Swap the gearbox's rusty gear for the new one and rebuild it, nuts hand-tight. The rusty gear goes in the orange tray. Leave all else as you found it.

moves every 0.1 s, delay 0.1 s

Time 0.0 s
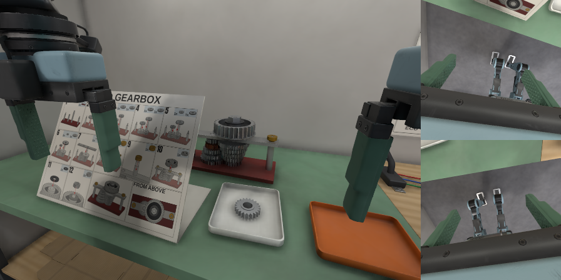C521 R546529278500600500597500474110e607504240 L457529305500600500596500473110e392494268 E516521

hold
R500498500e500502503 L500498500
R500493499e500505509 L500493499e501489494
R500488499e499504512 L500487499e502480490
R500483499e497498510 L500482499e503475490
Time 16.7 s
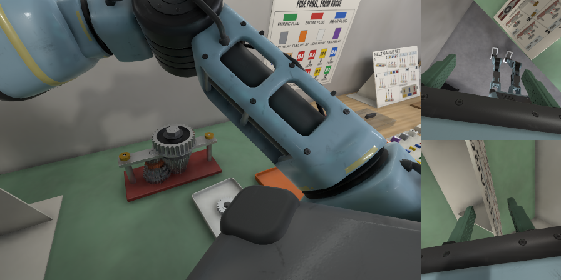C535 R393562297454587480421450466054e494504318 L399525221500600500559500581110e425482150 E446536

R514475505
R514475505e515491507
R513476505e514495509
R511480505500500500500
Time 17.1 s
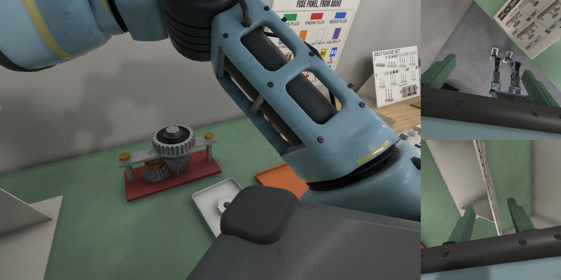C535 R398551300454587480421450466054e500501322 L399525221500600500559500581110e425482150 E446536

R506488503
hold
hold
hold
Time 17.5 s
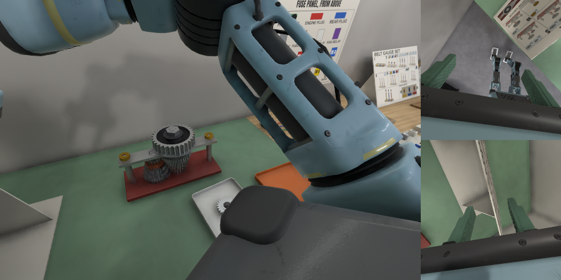C535 R400548300454587480421450465054e502499322 L399525221500600500559500581110e425482150 E446536

hold
R516504515497508495497e511501510
R532508530494517491500e523502520
R538509536493520490500e527505524
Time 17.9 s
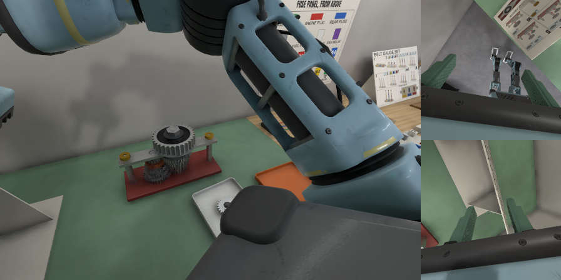C535 R407550307458589482414454478051e507500327 L399525221500600500559500581110e425482150 E446536

R538509535494520489500e526509523
R538509534495520489500e525510521
R537509534495520489500e525511520
R537508535496521489500e524508516
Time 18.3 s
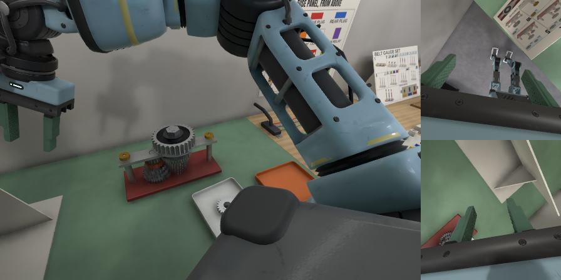C535 R423553322467593486406468510051e519504336 L399525221500600500559500581110e425482150 E446536

R538509535496521490500e524509515
R538510534497521490500e524512515
R537508534498521490500e523512513
R537509534498521490500e522509510
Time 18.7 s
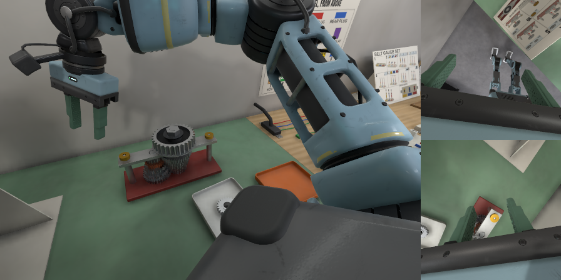C535 R442557340479597491412485545051e529508343 L399525221500600500559500581110e425482149 E446536

R538509535498521491500e522510510
R538508535499522491500e522512510
R537509534500522491500e520509507
R537509535501522491500e519512507
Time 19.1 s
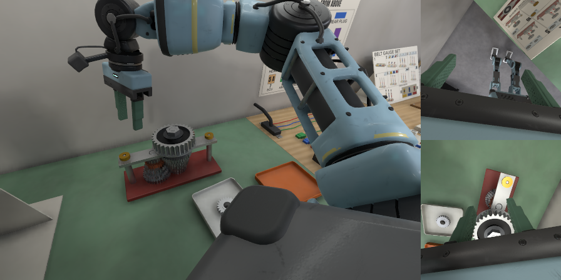C535 R458561355489599495430496572051e539513347 L399525221500600500559500581110e425482149 E446536

R537507535502522492500e519513507
R538508535502522492500e518508504
R535507532502520493500e516504502
R521505519501512495500e509503501
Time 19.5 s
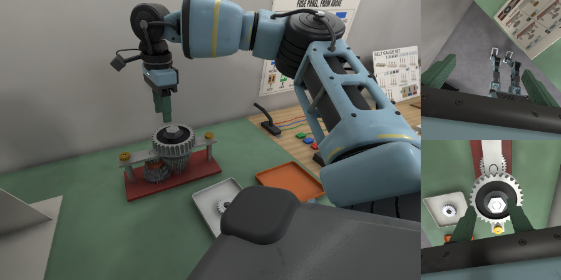C535 R472564369498600499453500588051e547517349 L399525221500600500559500581110e425482149 E446536

R507501506e502500500
hold
R499499499501500500500
hold
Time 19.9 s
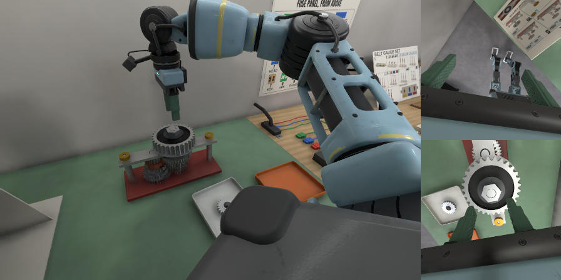C535 R474564370500600500457500590051e548517349 L399525221500600500559500581110e425482150 E446536

hold
R498510500500486500500
R497520500500472500500
R497524500500468500500
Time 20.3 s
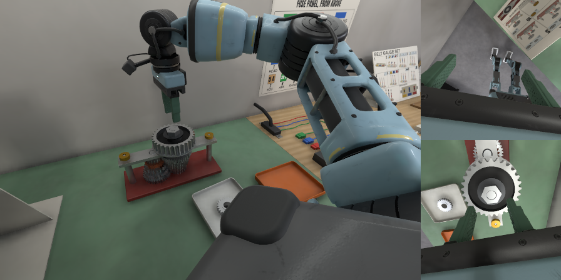C535 R473569370500600500439500579051e548519350 L399525221500600500559500581110e425482150 E446536

R497523500501470500500
R498522500501481500500
R499519500500493501460
R500511500500499501460
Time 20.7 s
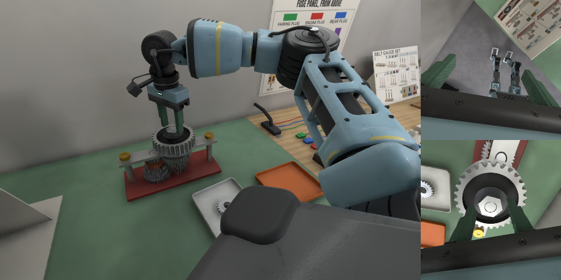C535 R472579370499600501419499558039e548524351 L399525221500600500559500581110e425482150 E446536

R501504500500501500460
R500501500500501500464
hold
hold
R500501500500478500500e499499500
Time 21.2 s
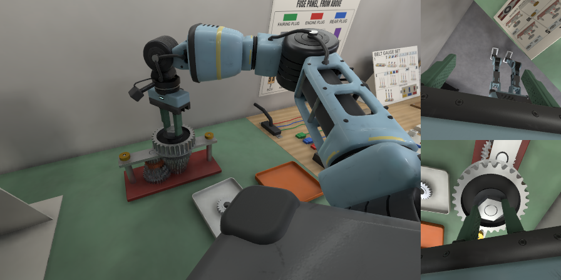C535 R472579370500600501419499558035e548524351 L399525221500600500559500581110e425482150 E446536

R500501500500455500500
R500500500500445499500
R500500500500445499500
R500500500500446499500e500501500
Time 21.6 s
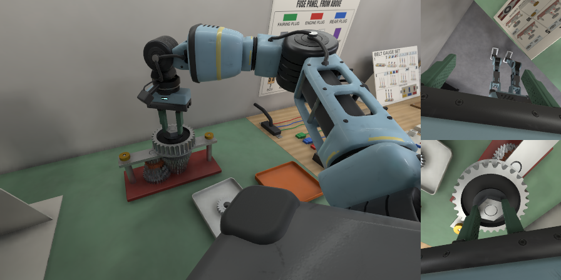C535 R472579370499600501401499488035e548526352 L399525221500600500559500581110e425482149 E446536

R500500500501446499500
R500500500501446499500
R500500500501446499500
R500500500501446499500e499500500
